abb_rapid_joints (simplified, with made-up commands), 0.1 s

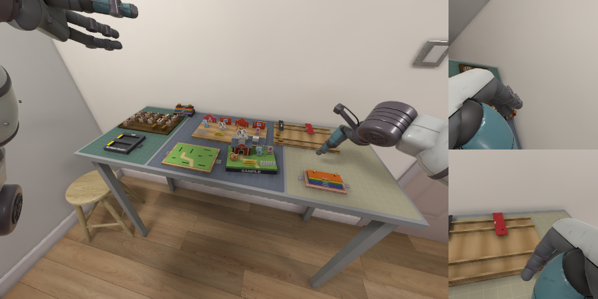R joints 109 64 -76 113 46 -70 100, 806 -300 67, 25 33 -91, 80 -60 0, 23, tips 22 28 153, 22 89 155, 9 54 93. L joints 87 48 -2 136 48 -104 133, 657 299 446, 76 -62 -21, -54 -78 33, 119, tips 21 14 152, 30 -130 154, 6 -130 154. Torso joints 332. Base. Camera 250 12 454, 78 11 -62, 14 -99 0
T_ROB_R: MoveAbsJ [108.6,63.8,-76.1,113.0,46.5,-69.6,99.5], v10, fine, tool0;
T_ROB_R: g_MoveTo 23.2;
T_ROB_R: Set_thumb [21.6,27.8,152.8];
T_ROB_R: Set_index [22.0,88.7,155.1];
T_ROB_R: Set_middle [8.6,54.2,93.0];
T_ROB_L: MoveAbsJ [86.8,47.8,-1.7,135.7,48.3,-104.4,132.6], v10, fine, tool0;
T_ROB_L: g_MoveTo 119.0;
T_ROB_L: Set_thumb [21.4,13.5,151.9];
T_ROB_L: Set_index [29.9,-129.6,153.6];
T_ROB_L: Set_middle [5.8,-130.1,154.5];
Set_torso [332.1];
Set_base [0.0,0.0,0.0];

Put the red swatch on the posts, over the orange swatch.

T_ROB_R: MoveAbsJ [110.0,58.0,-76.8,107.1,43.0,-76.2,106.4], v300, fine, tool0;
T_ROB_R: Set_thumb [21.8,27.9,152.8];
T_ROB_R: Set_index [21.8,87.8,155.0];
T_ROB_R: Set_middle [8.6,54.3,93.2];
T_ROB_L: MoveAbsJ [86.8,47.8,-1.6,135.6,48.3,-104.4,132.6], v10, fine, tool0;
Set_torso [331.3];
Set_base [0.0,-0.2,0.0];
